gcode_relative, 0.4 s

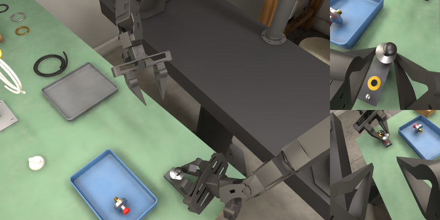R 367 38 147, 17 71 -69, 98 -22 1, 46. L 414 206 35, 29 -72 -62, -95 -31 -8, 34. Camera 626 416 706, -37 -47 -80, -79 61 1

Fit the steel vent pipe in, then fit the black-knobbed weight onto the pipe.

T2 G91 G1 X-0.8 Y0.0 Z-0.2 A2.7 B5.2 C0.6 S24.0
